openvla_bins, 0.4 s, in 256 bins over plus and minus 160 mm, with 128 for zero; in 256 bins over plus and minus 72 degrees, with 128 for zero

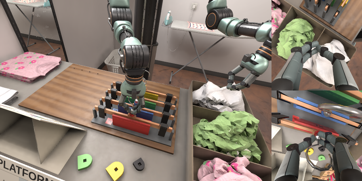R -16 77 578, -7 76 64, 100 1 10, 4, tips 0 -11 145, 12 11 146, -12 10 146. L 407 -18 606, -46 74 49, -23 -64 74, 0, tips 0 6 144, 12 -3 146, -12 -3 146. Base. Camera 1397, 6 -76 -64

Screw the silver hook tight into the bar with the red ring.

129 127 129 122 194 184 0 128 128 128 128 128 128 128 128 128 128 128 128 128 128 128 0 128 128 128 128 128 128 128 128 128 128 128 128
